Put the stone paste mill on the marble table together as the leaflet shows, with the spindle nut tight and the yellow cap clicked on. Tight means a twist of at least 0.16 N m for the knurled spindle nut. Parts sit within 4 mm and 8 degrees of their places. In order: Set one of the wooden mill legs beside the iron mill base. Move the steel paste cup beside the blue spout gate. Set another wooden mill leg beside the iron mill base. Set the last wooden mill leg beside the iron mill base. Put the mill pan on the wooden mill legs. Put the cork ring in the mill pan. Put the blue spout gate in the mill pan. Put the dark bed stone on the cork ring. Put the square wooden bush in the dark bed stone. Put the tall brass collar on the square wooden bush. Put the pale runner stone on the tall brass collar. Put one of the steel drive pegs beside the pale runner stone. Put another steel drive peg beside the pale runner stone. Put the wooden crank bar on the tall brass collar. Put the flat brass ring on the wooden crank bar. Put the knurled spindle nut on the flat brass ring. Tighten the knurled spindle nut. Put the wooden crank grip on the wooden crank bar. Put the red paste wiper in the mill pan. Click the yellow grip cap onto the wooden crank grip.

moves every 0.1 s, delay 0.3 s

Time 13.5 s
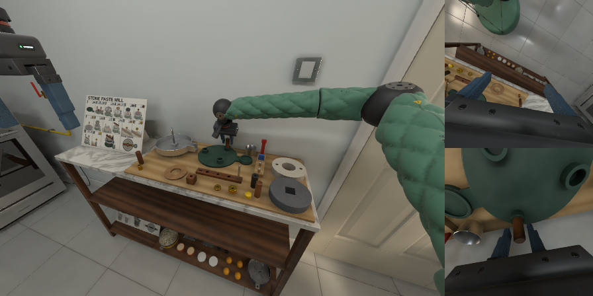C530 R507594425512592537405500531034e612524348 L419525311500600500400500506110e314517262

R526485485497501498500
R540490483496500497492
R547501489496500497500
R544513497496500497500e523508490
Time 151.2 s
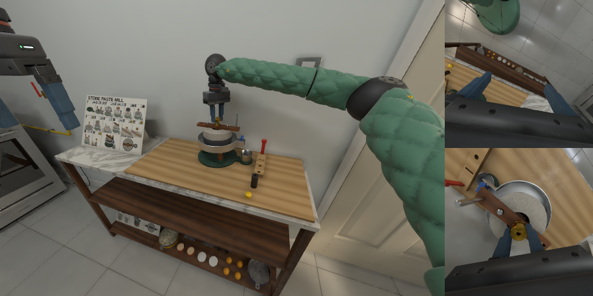C530 R493560413500600500420500441030e603521351 L419525311500600500400500506110e314517262

R501498499500505500500
R501499499500519500500
R501500499500532500500
R501500499500537500500
R501500499500537500500
R501500499500537500500
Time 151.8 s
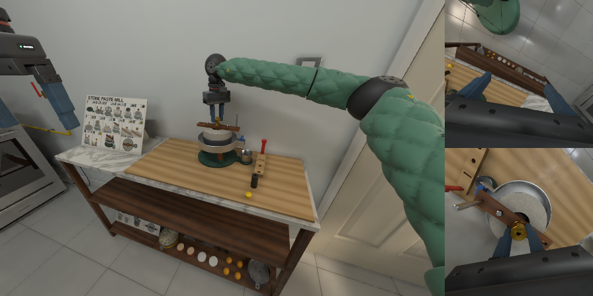C530 R493560413500600500413500451030e603521351 L419525311500600500400500506110e314517262

R501500499500537500500
R501500499500537500500
R501500499500537500500
R501500499500537500500
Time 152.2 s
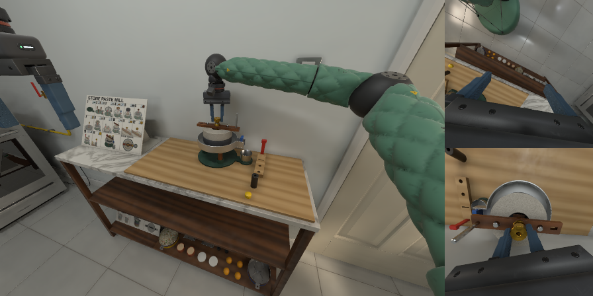C530 R493560413500600500401500513030e603518350 L419525311500600500400500506110e314517262

R501499499500538499500
R500500499500538499500
R500500499500537499500
R501500499500537499500
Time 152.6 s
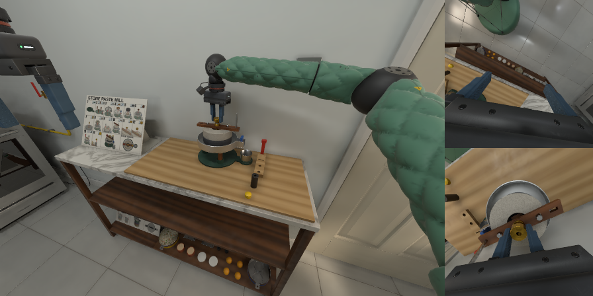C530 R493560413500600500423500564030e602515349 L419525312500600500400500506110e314517262

R500500499500538499500
R500500499500537499500
R500499499500536500500
R500499499500536500500
